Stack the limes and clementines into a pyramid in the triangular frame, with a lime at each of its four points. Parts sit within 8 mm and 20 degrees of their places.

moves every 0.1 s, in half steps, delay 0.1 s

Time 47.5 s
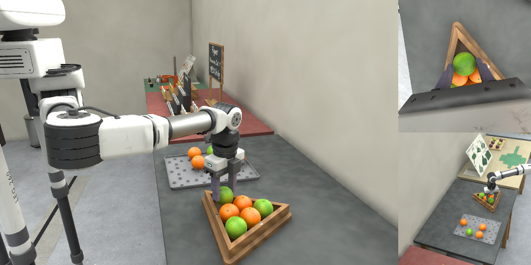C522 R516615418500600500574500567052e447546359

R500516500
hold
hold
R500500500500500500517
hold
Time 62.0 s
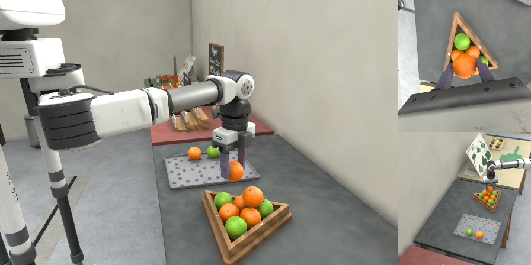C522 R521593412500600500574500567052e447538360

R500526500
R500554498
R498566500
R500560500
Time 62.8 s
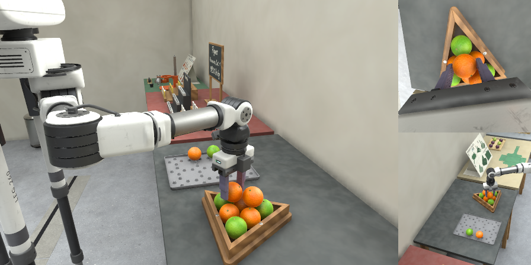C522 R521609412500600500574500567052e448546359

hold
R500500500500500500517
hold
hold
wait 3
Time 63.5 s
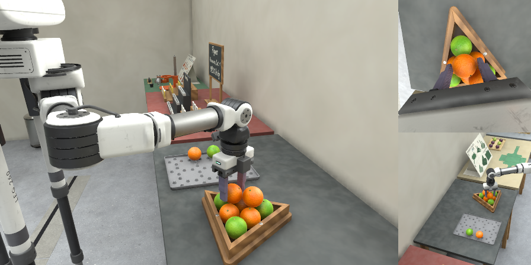C522 R521610412500600500574500567070e448546359

R500494500
R500464500
R496434506500504500500
R491422533500514500500
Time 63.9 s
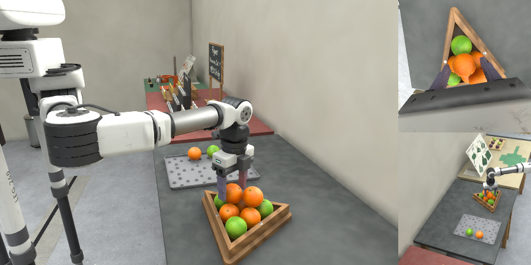C522 R521607412500600500574500567069e448544359

R481432564500524500500
R475462588500528500500
R470488601500530500500e538488527
R468506605500532500500
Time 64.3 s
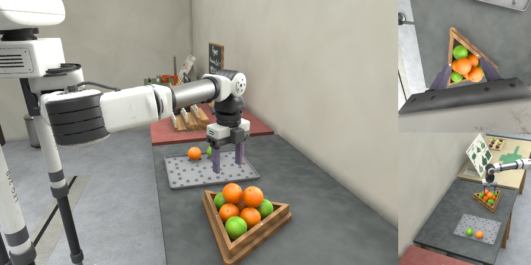C522 R518593424500600500583500555069e451536363

R468512607500534500500
R468512607500534500500
R468512607502532500500
R468512607502532500500
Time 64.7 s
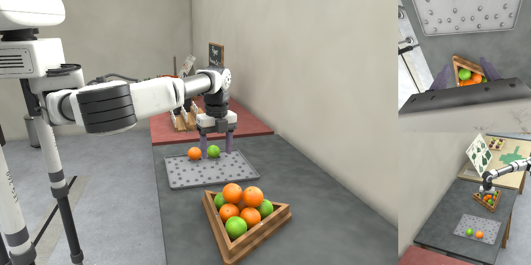C522 R510595449500600499595500531069e464534373

R468512607502532500500
R468512607500532500500
R468514605500532500500
R468514605502534500500
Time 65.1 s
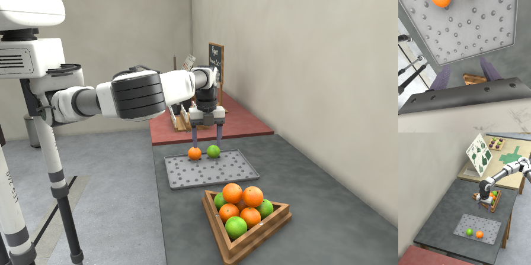C522 R503598472500600499600500508069e476532388

R468514605502534500500
R468518605500532500500
R470526601500530500500
R477540582502526500500
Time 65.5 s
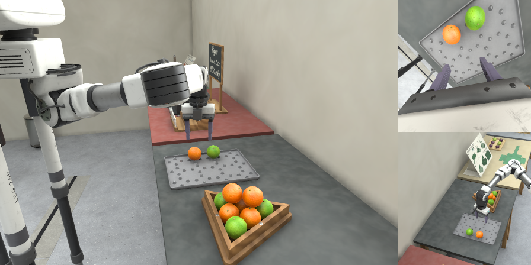C522 R496602494500600499599500485069e486532407

R483548558502520500500
R492534529
R497514510500504500500
hold
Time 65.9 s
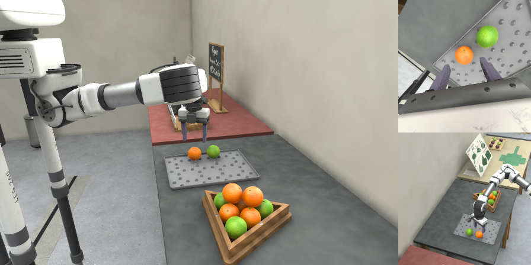C522 R493609504500600500596500473069e489534415

hold
R500534496
R498566496
R498576496
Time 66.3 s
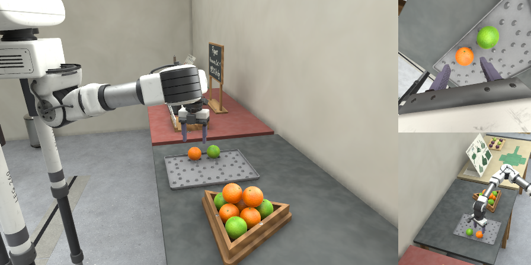C522 R493612504500600500596500472069e489536415

R500560498
R500534500
R500512500
hold
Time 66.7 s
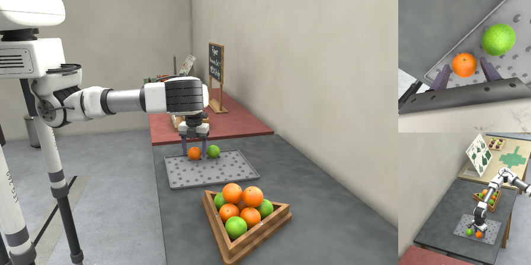C522 R493625503499600500596500473069e491542416

hold
R500500500500500500481
hold
hold
hold
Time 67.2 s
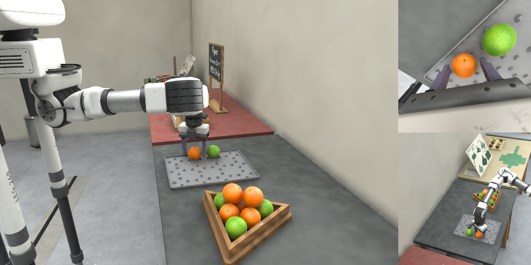C522 R493625503500600500596500473056e491542416

hold
hold
R500482500
R500452500
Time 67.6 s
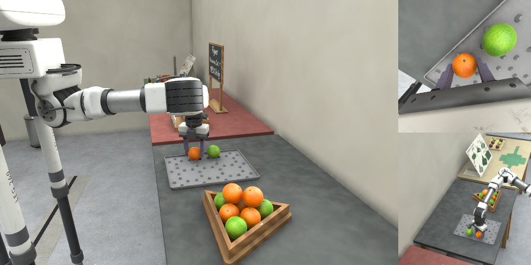C522 R493625503499600500596500473053e491542416

R502422496
R501402492
R508402475
R516418447
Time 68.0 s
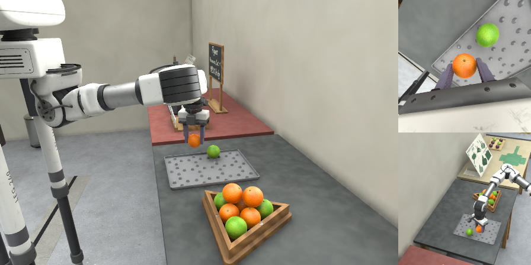C522 R493608502500600500596500473052e489535414

R524442420500502500500
R528464403e459494411
R530480397e455504411
R532488395e449502414
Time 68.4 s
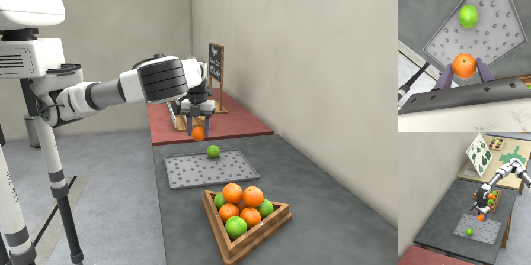C522 R499596482500600500596500472052e479529394

R532488395500502500500
R530488395
R530488395
R532488395
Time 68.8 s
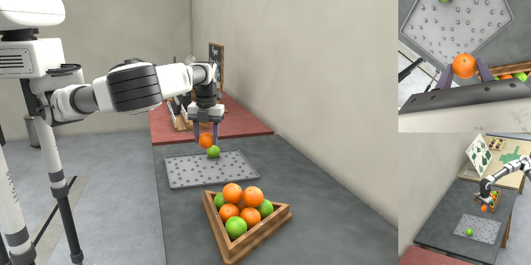C522 R505594463500600501596500471052e470529381

R532488395
R530488395
R530488395498502500500
R530488395
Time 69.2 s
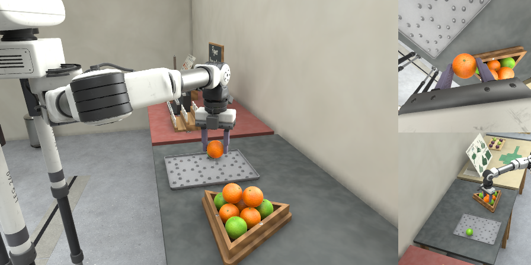C522 R513591438500600500596500471052e455530367

R532488395
R532488395500502500500
R530492395
R530496395
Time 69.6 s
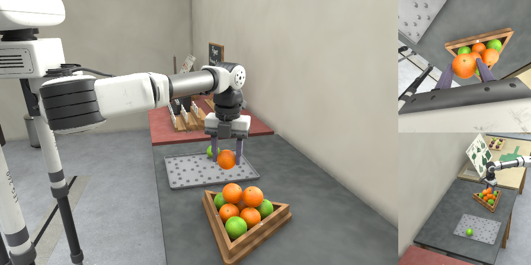C522 R519589418500600501595500470052e448531363

R528508403
R522524422
R514528451
R506516479
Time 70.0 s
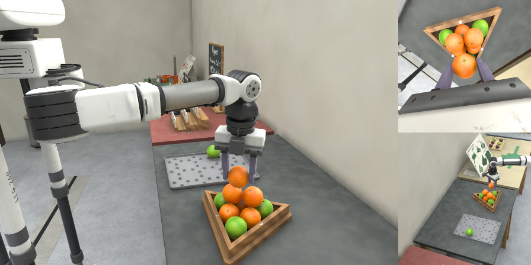C522 R524593399500600501595500470052e443535359

R502504496
hold
hold
R500526500
R500554500
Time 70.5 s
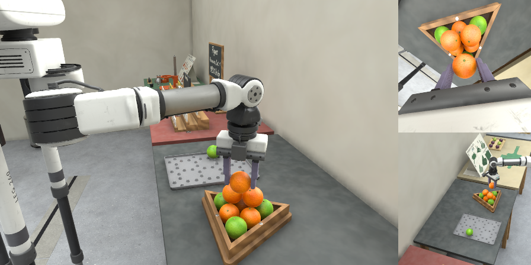C522 R524593399500600500595500470052e443535359

R500566500
R500560500
R500546500
R500532500
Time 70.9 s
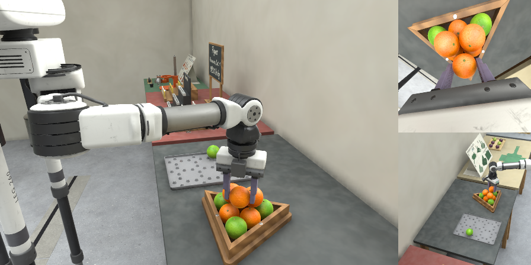C522 R525605398500600500595500470052e443541358

R500518500
hold
hold
hold
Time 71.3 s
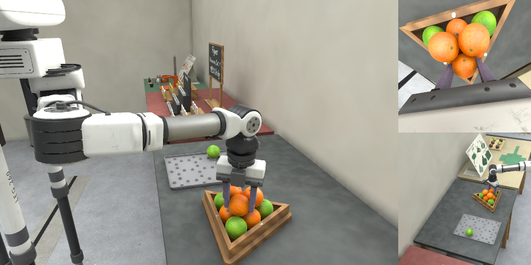C522 R524610398500600500595500470052e444543358

R500498500500500500517
hold
hold
hold
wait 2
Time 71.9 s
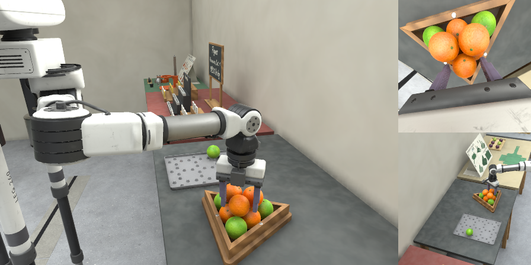C522 R524610398500600500595500470069e444543358

R500482500
R500446502
R498424520
R494422551
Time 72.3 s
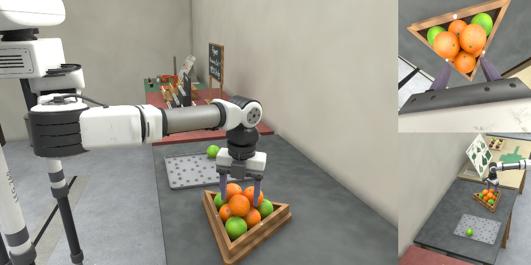C522 R525603399500600500595500469069e443541358

R492446581
R490476601
R489498611
R489508611e553502534
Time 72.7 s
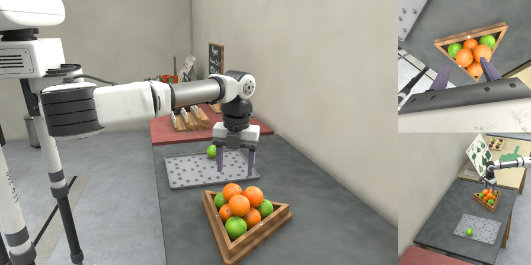C522 R522593417500600500595500470069e448534362

R489512611
R489512613
R489512613
R487512613
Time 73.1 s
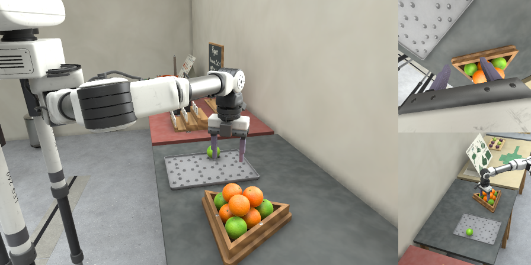C522 R520596440500600500595500470069e460534370

R489512611
R489512611
R489512611
R489512613
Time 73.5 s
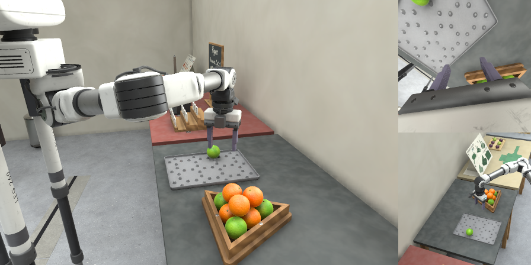C522 R517598464500600500595500470069e472533383

R489510613
R487510611
R487516611
R489522611
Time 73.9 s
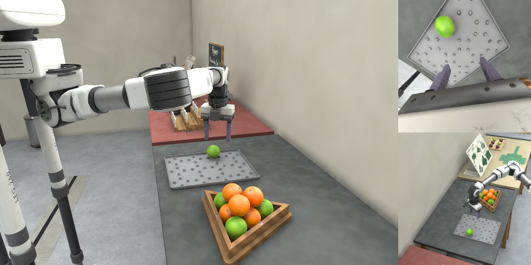C522 R514601491500600500595500469069e486534405

R490532597
R492546573
R496544545
R498524520
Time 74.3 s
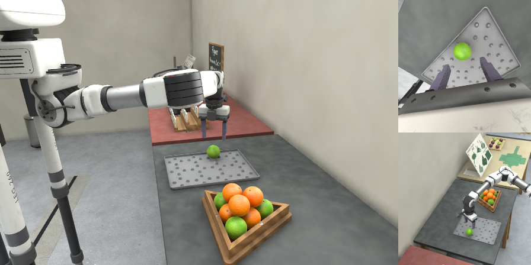C522 R512608506499600500595500469069e490538418

R500504504
hold
hold
R500534500
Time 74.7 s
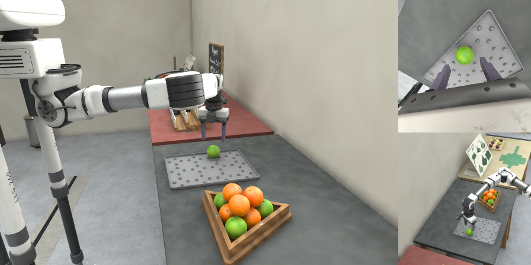C522 R512610508500600500595500469069e491539420

R500564500
R500574500
R500558500
R500534500
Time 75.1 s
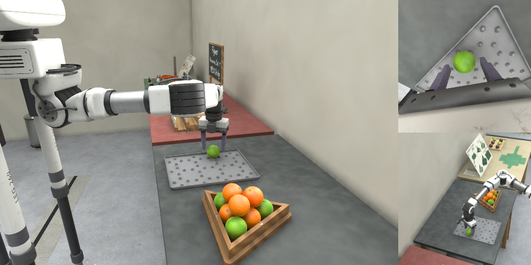C522 R512622508499600500595501470069e492544421

hold
R500500500
hold
R500498500500500500481
R500500500
hold
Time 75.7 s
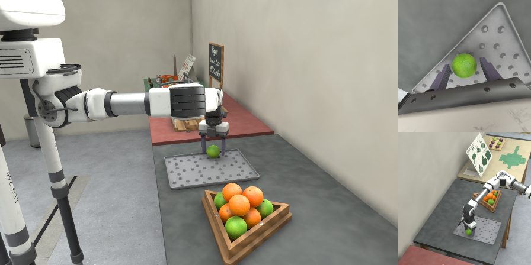C522 R512625508500600500595500470069e492547421

hold
hold
hold
R500494500
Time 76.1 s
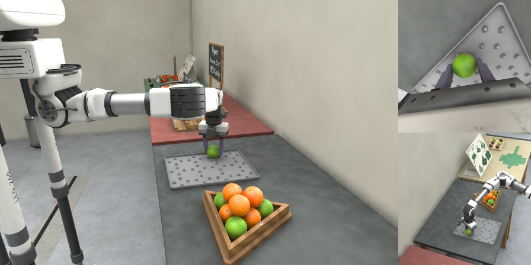C522 R512625508500600500595500470053e492547421

R500468500
R500438500
R500414498
R501402492
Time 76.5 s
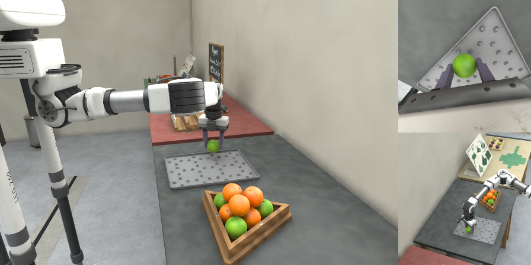C522 R512614507500600500595500469053e491541420

R506404471e485456469
R508418445e480464449
R512442421e474474432
R515464407e467482418
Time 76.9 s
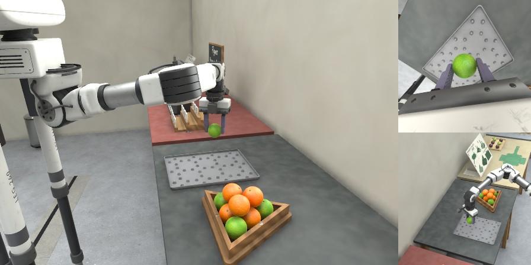C522 R513597500500600500595500470053e489534414

R514478399e463490417
R514484397e459496417
R514486395
R516488394
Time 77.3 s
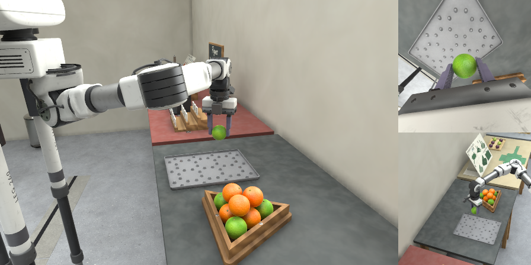C522 R517592475500600500595500470053e479532393

R516488396
R514488397
R514486397
R514486395
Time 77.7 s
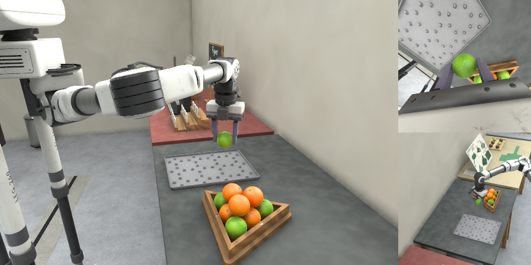C522 R520590456500600500595500470053e471531382

R516488394
R516488394
R516486396
R514486397
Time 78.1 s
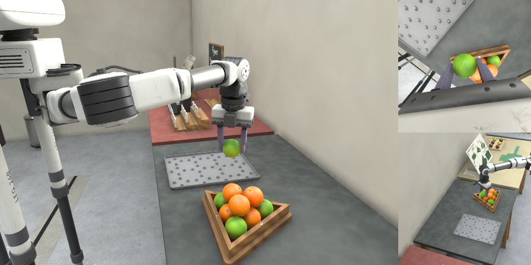C522 R523588434500600500595500470053e460532371

R514492397
R514500399
R511516413
R509528435
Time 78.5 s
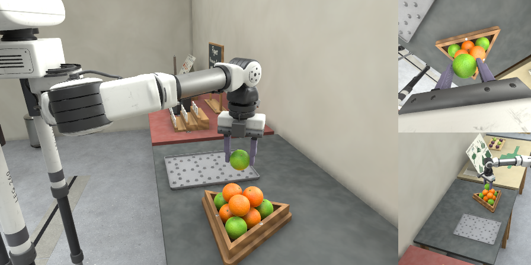C522 R526587410500600500595500470053e449533363

R505522465
hold
hold
hold
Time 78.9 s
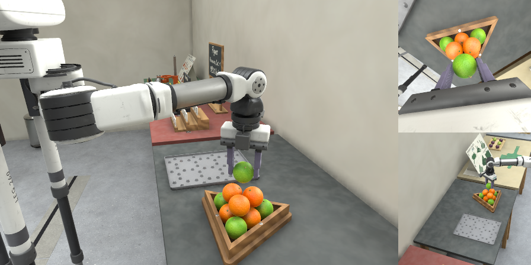C522 R527590406500600500595500470053e448535361

hold
R498522502
R498542502
R498544500
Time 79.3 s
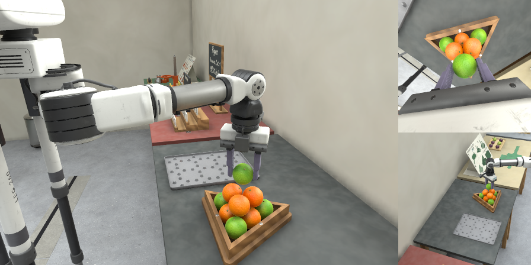C522 R527595406500600500595500470053e448537361

R500530500
R498514500
hold
R500500500
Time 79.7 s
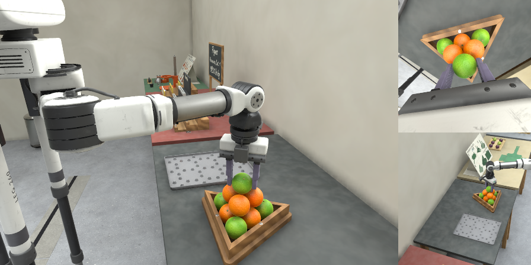C522 R527599406500600500595500470053e448539361

hold
R500500500500500500537
R500500500
hold
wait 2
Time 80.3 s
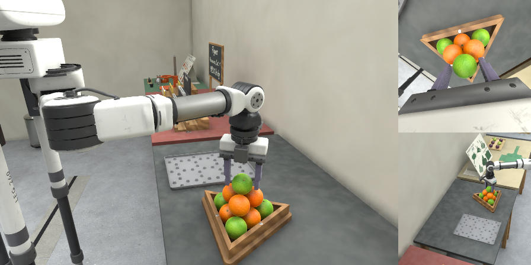C522 R527599406500600500595500470071e448539361

hold
R500494500
R500466500
R498434500
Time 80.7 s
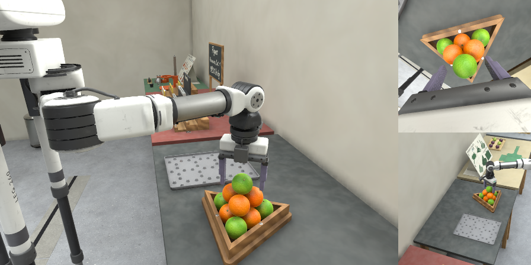C522 R527598406500600500595500470090e448538361

R488410501
R472406502
R442420507
R417442511
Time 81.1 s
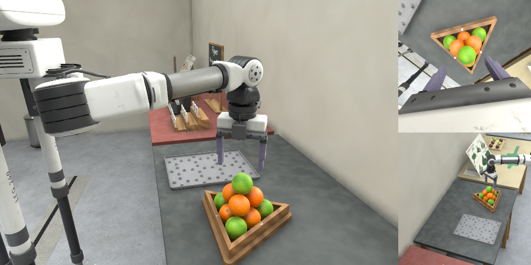C522 R524582407500600500595500470090e445531361

R401464514
R399478514
R407486514
R425490510
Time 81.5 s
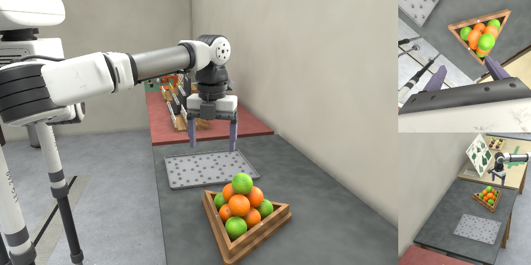C522 R502572409501600500595499470090e428525356

R456496506
R484500501500502502500
hold
hold
